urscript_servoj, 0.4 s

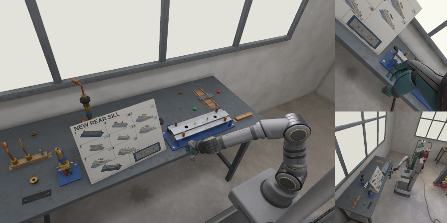R joints -20 15 33 113 -57 47 93, 397 286 84, 0 0 -100, 100 -7 0, 23, tips 12 22 105, 20 57 105, 5 58 106. Torso joints 455. Base. Camera -88 748 960, 63 -39 -67, -48 -88 7
servoj([-0.3504, 0.2571, 0.5842, 1.9674, -0.9905, 0.8208, 1.6236])
rq_move(181)
set_thumb([0.012, 0.022, 0.105])
set_index([0.020, 0.057, 0.105])
set_middle([0.005, 0.058, 0.106])
set_torso([0.455])
set_base([0.000, 0.000, 0.0000])

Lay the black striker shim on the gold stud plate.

servoj([-0.3542, 0.2609, 0.5839, 1.9638, -0.9927, 0.8242, 1.6308])
rq_move(173)
set_thumb([0.013, 0.017, 0.105])
set_index([0.020, 0.063, 0.107])
set_middle([0.005, 0.054, 0.103])
set_base([0.000, 0.000, 0.0001])
